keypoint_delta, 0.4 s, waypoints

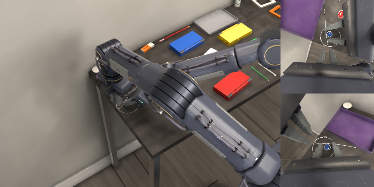R -70 925 745, -62 75 22, 34 0 94, 32. L -109 883 707, 0 100 0, 77 0 -64, 14. Camera 940, -2 77 64, 100 3 0

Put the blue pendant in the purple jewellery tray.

R500501499511500531490500470 L500500500500500500500500500
